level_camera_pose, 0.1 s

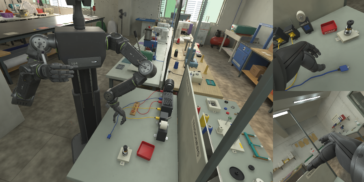R -219 235 488, 98 -2 22, 20 -33 -92, 81, tips 13 -10 103, 18 89 104, 3 90 105, -11 90 102, -24 88 86. L -68 710 686, -20 94 -28, -98 -18 7, 33, tips 13 -17 104, 18 -62 105, 3 -62 105, -10 -62 102, -23 -64 92. Base. Camera 798, 4 54 84, 100 -8 0
R445559372598498522520467408081t500500500i500500500m500500500r500500500l500500500 L483678421480594472402482507033t500500500i500500500m500500500r500500500l500500500 B500500500

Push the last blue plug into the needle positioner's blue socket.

L472681416479596479405485528033i500499500r500501500
